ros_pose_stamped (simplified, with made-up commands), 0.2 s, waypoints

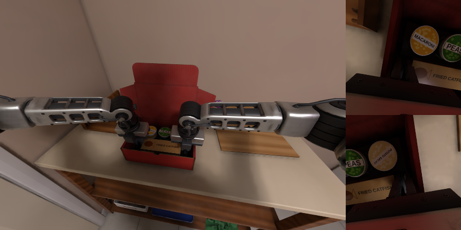R 425 14 40, 20 1 -98, 3 -100 -1, 13. L 419 213 41, 20 1 -98, 3 -100 0, 13. Base. Head 10 38. Camera 125 15 441, 78 14 -61, 17 -98 0
right_pose: {position: {x: 0.4253, y: 0.0142, z: 0.0402}, orientation: {x: -0.995, y: -0.015, z: -0.103, w: 0.005}}
right_gripper: {position: 0.0126}
left_pose: {position: {x: 0.4191, y: 0.2127, z: 0.0410}, orientation: {x: -0.995, y: -0.015, z: -0.102, w: 0.001}}
left_gripper: {position: 0.0125}
base: {forward: 0.0000, left: 0.0000, turn_left: 0.000}
head: {pan: 0.174, tilt: 0.662}

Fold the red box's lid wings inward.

right_pose: {position: {x: 0.4255, y: 0.0143, z: 0.0412}, orientation: {x: -0.995, y: -0.013, z: -0.103, w: 0.006}}
left_pose: {position: {x: 0.4191, y: 0.2126, z: 0.0411}, orientation: {x: -0.995, y: -0.015, z: -0.099, w: 0.002}}
base: {forward: 0.0000, left: -0.0001, turn_left: 0.000}
